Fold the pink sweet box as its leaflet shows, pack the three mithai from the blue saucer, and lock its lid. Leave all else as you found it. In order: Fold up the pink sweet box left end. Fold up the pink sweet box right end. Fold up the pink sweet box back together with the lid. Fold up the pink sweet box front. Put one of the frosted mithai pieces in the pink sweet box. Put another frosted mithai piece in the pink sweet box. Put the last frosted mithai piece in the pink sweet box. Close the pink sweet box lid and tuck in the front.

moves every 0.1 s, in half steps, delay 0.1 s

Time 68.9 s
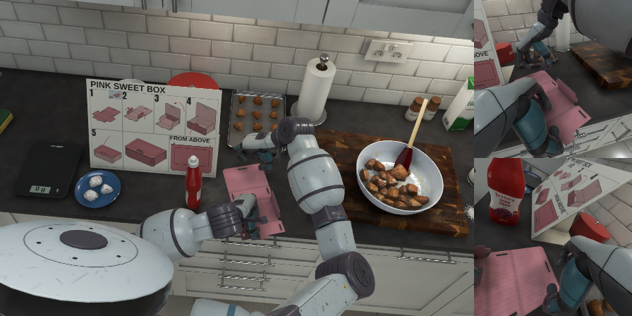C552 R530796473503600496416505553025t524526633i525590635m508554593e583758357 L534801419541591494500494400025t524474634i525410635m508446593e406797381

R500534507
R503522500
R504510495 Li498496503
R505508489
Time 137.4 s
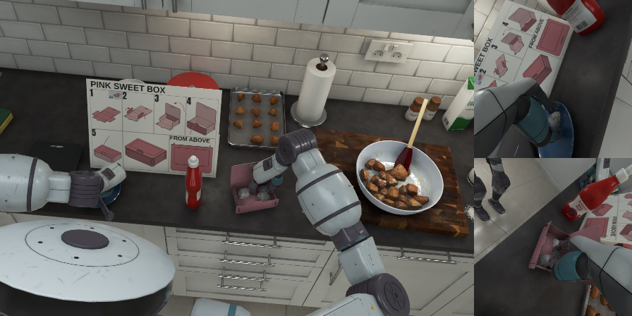C552 R547788448537590523407536507000t544596617i540636649m508550580e598752340 L413794444464590524446501416016t521468653i523417655m509446593e309710389

R485500497 L500482500t500497500i500504500
R492492497 L500464500t500499500i500502499m500499499
R504478498 L500442500t500496499i500505499m500500497e494472495
R516454499497500500500 L500430500t501494498i501506498m500501496e494466495
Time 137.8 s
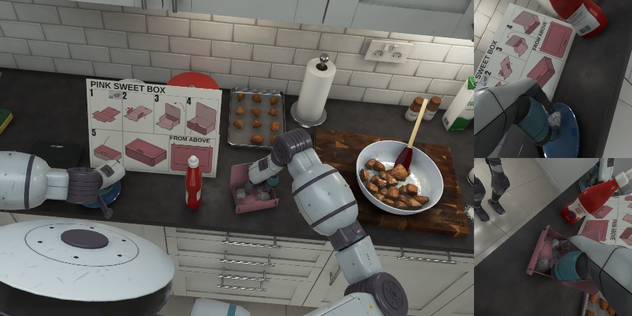C552 R544787447537590523407536507000t544596617i540636649m508550580e598753340 L413789444465590524446501416014t522467653i523420655m509446593e308708389

R524426498494500501500 L500430500m500500496
R542424503493502500500 L500448500t500493499i501506499m500500496
R572446510493502500500 L500476500m500500496
R594472517 Lm500500496
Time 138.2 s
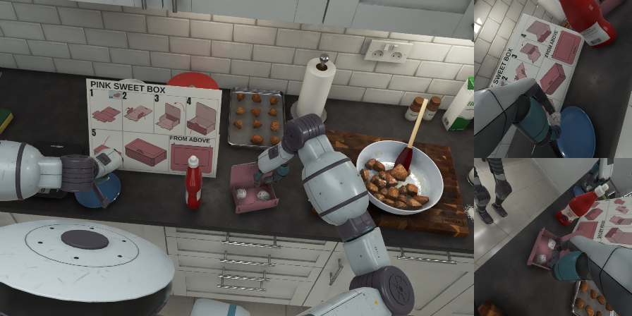C552 R552773448537591520407537507000t544596617i540636649m508550580e600747343 L413776444465590524446501416011t521466653i524421655m509446587e307702387

R605484519496500499500 Li501506499m500500496
R594490517496500499500
R571492512496500499500 Lt501493499i500507499m500500496
R541496508
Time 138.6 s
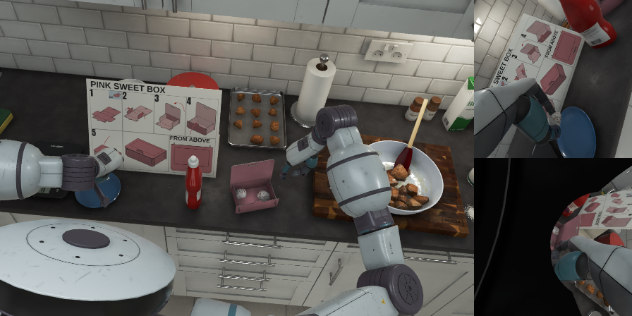C552 R573770451537592517407536505000t544596617i540636649m508550580e602741342 L414776444465590524446501416010t521465653i524422655m509446583e307702387

R516498505
Li501507498m500499498
hold
hold
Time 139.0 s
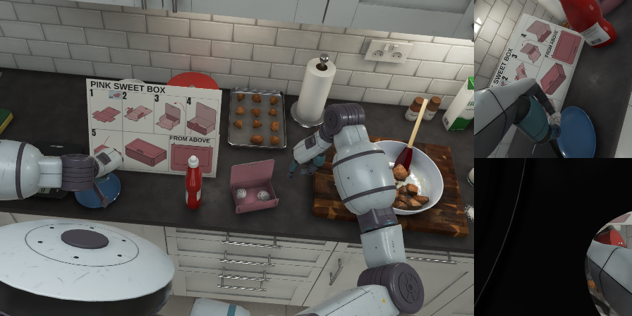C552 R576769452537592516407537505000t544596617i540636649m508550580e603740343 L413776444465590524446501416010t521465653i523423655m509445579e307702387

hold
hold
R501500498
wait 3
R481502499503500500500 L516484495
R462502497504500501500e501502496 L534468490500502500500
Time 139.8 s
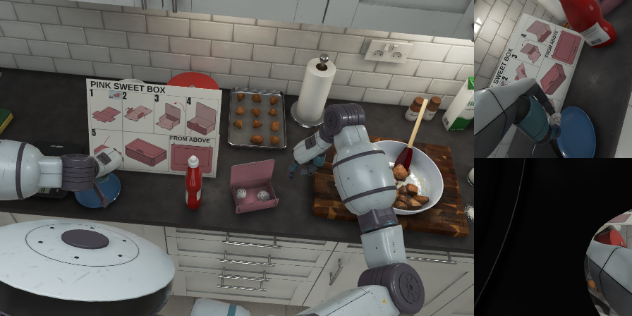C552 R576769452537591516407537505000t544596617i540636649m508550580e603740343 L413776444465590524446501416010t521464653i524423655m509445579e307702387

R446504495506498499500 L555450486500506500500
R435504494507498500500 L567440482500506500500e546472549
R428512494506498502500 L573436479500506500500t502493498i501505498m500499500e554466555
R431516496506498502500 L574434480500506500500e557464554
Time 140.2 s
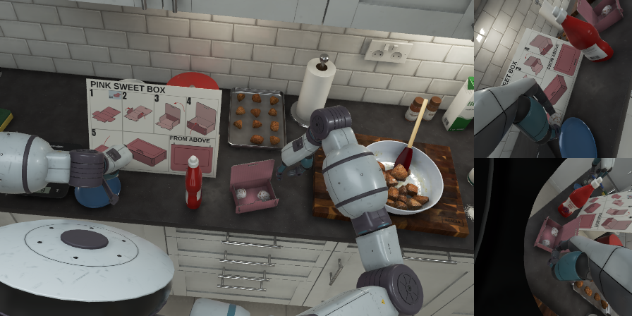C552 R565770451537591520407537506000t544596617i540636649m508550580e602742342 L424766441466591525443501418010t521464653i524423655m509445579e314699395

R440526498504498501500 L574436480497506500500e558466552
R453526500 L573434481498506499500e562462548
R474544498 L571436480498506499500e564460544
R491560499 L571436480498506499500e567460541
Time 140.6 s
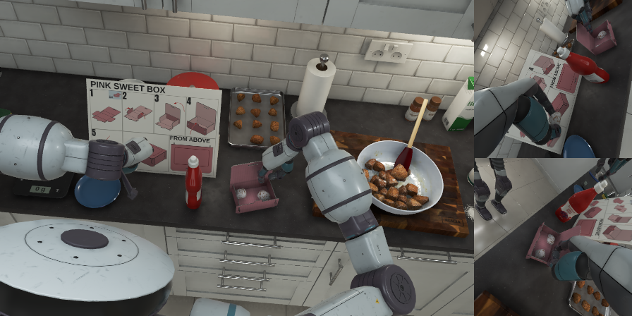C552 R553773451537590523407537506000t544596617i540636649m508550580e600746343 L438753438467591526440501420010t522464653i524422654m509444579e327691406

R502558501 L574434480500508500500e571460539
R503548500 L576436481500508500500e573456536
R504534495 L580448482498506499500e577462537
R506514492 L585458483498506499500e584468537
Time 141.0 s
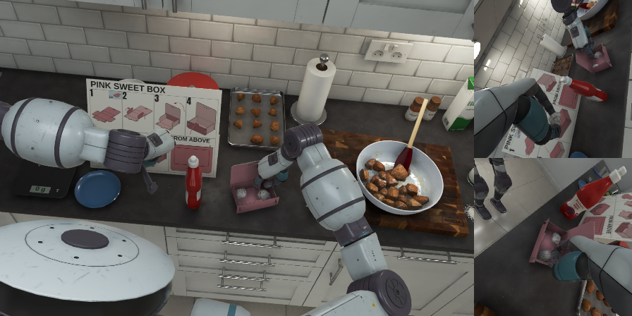C552 R551786450537590523407536506000t544596617i540636649m508550580e599751341 L456738433469591527435501424010t522464653i524422654m509444579e341682415

R507506490497500500500 L592478483498508499500e593476536
R510502490492500501500 L596492484498510499500
R511498491488500499500 L598498488500510497500
R509500491488500499500 L598504488500508497500
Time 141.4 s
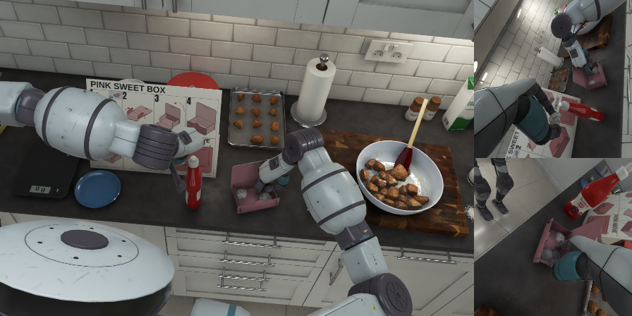C552 R553788448537591521407536505000t544596617i540636649m508550580e599751340 L476731429471592528431501428010t522464653i524422654m509444579e361676423

R501486498 L597508489500508497500e596496521
R496464502503500500500 L594516494501508498500
R503440502504500501500 L581538505501508498500
R515428503 L570562516500508497500
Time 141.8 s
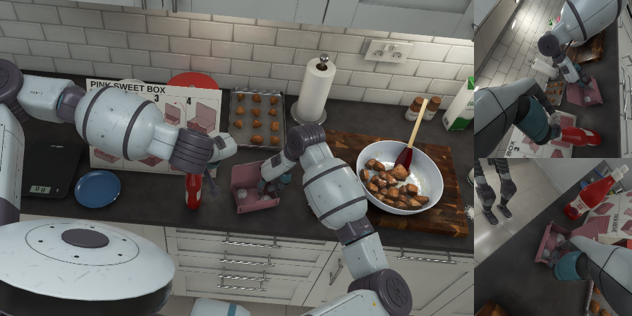C552 R553785448537591518407537503000t544596617i540636649m508550580e599749341 L498733428474592529427501432010t522464653i524422654m509444579e382676428

R537438510 L561574525500506497500e549546511
R560456516 L556580528500504497500e546544509
R577472517 L556580528500504497500
R580484516497500500500 L556580526501506498500
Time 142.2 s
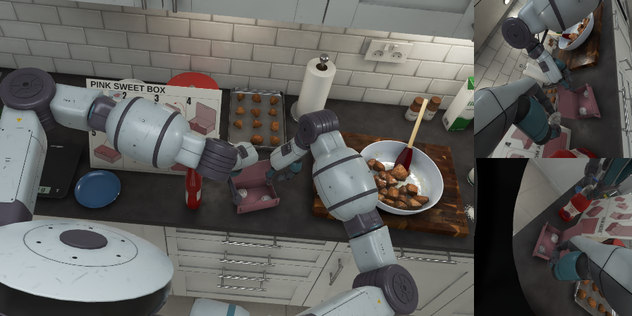C552 R561772449537591518407537504000t544596617i540636649m508550580e601743343 L512748432475592529424501435010t522464653i524422654m509444579e395685431

R567490514 L554578527501506498500
R545492510 L553578529e542546501
R522496504 L544568525500504497500e537538500
L536554519e527532500
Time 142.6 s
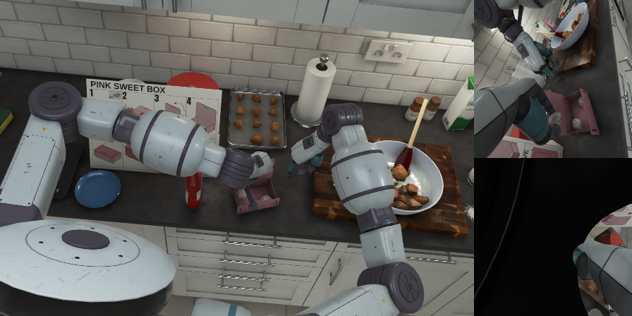C552 R575769452536592517407536503000t544596617i540636649m508550580e603740343 L524765438476592530423500437010t522464653i524422654m509444579e405696431

R500502500 L525540513501504498500
L517526510
L507514508
hold
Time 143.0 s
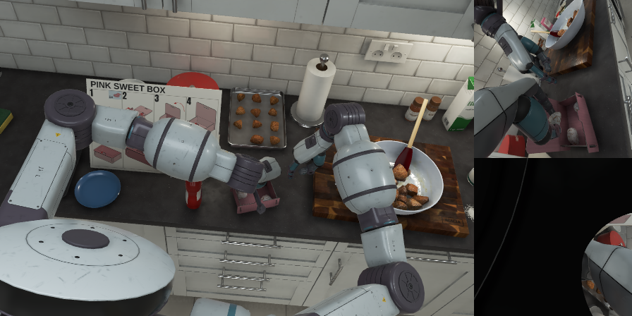C552 R576769453536592517407536503000t544596617i540636649m508550580e603740343 L531773441477593530421501439010t522464653i524422654m509444579e411701431

hold
L498500499
hold
hold
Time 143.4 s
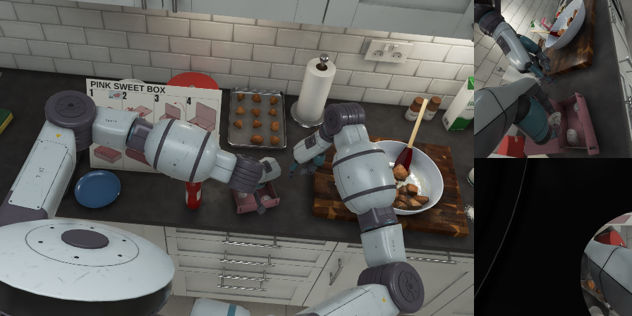C552 R576769453537591517407537503000t544596617i540636649m508550580e603740343 L531775441478593531421501439010t522464653i524423654m509444579e411702431

L502502504498492499500
L502506507498484496500
R500500500 L506520509498478496500
L506536512497474498500
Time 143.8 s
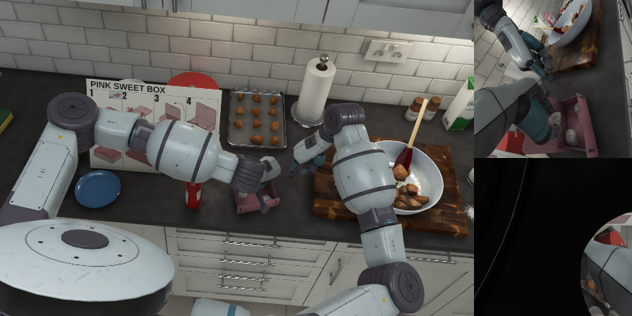C552 R576769453537591517407537503000t544596617i540636649m508550580e603740343 L531776442477593528426502433010t522464653i524423654m509444579e411703431

L504552508497482498500e521532495
L502560504498492499500e511530495
L500558500
L498550499
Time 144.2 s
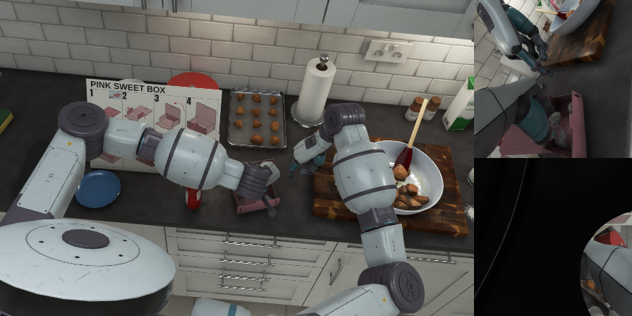C552 R576769453537592517407537503000t544596617i540636649m508550580e603740343 L532787443475594523434501425010t522464653i524422654m509444579e416710430

L498536499
L500526500
L500516500
L500508500t500495499i500504499
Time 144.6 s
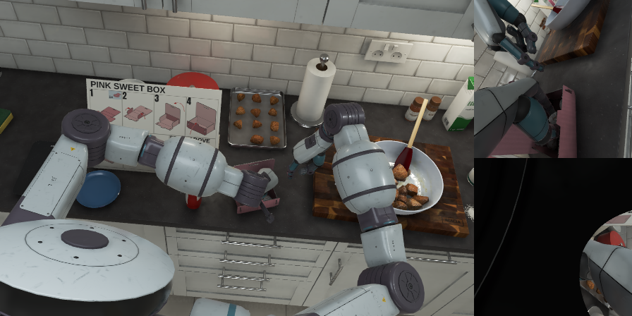C552 R576769453537591517407537503000t544596617i540636649m508550580e603740343 L532795443475594523434501425010t522464653i524423654m509444579e416715429

L499502502t500498500i500501500
Lt500501500i500499500
hold
Lt500501500i500499500
